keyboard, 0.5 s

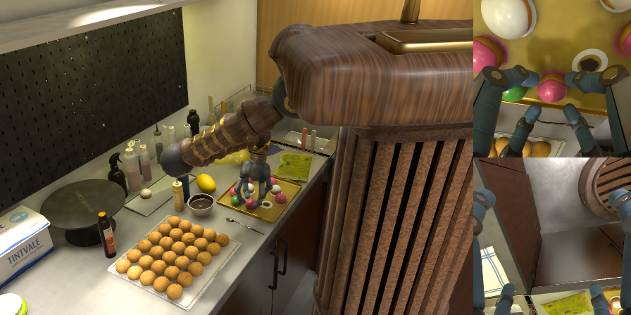R 704 806 1392, 0 100 0, -100 0 -9, 195, tips 0 -110 179, 109 0 179, 0 109 179, -109 0 179. L 58 993 1331, -12 98 -17, 90 18 40, 57, tips 0 38 178, 38 0 178, 0 -38 178, -38 0 178. Base. Camera 1035, 0 51 86, 100 0 0

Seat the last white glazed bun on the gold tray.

L> a63 r86 w11 i2 e1 j1 z4 thumb 0 1 1 index 1 0 1
